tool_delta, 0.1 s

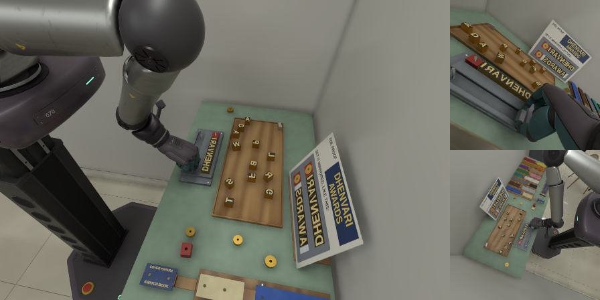R -107 572 459, 4 100 1, 98 -4 -18, 12, tips 16 27 124, 16 63 125, 7 45 66, -10 42 59, -22 40 53. Base. Camera 610, 1 73 68, 100 -1 0

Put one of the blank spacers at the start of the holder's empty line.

R500500500500500500499t500499500i500501500m500500500r500500500l500500501 B500500500
